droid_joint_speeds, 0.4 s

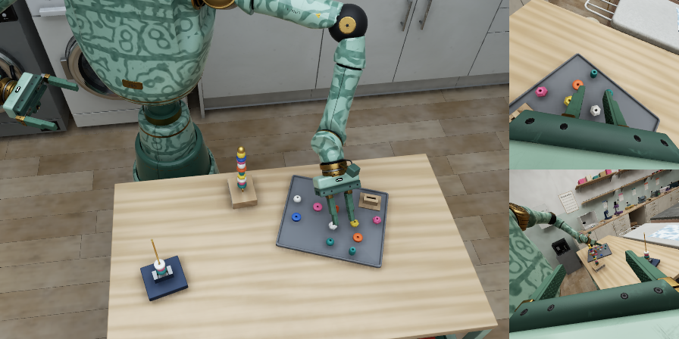R joints 23 55 -39 120 146 -50 124, 344 -83 317, 2 100 -7, 99 -3 -14, 110. L joints 38 87 -93 92 -13 -32 -38, 342 634 71, 63 36 -69, 50 -86 1, 34. Torso joints 474. Base. Camera 1075 565 1204, -59 -14 -80, -23 97 0

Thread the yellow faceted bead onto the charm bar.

[0.00, 0.00, 0.00, 0.00, 0.00, 0.00, 0.00, 0.00, -0.15, 0.00, -0.03, -0.26, -0.71, 0.17, 0.67, 0.69, 0.000, 0.000, 0.000, 0.000]
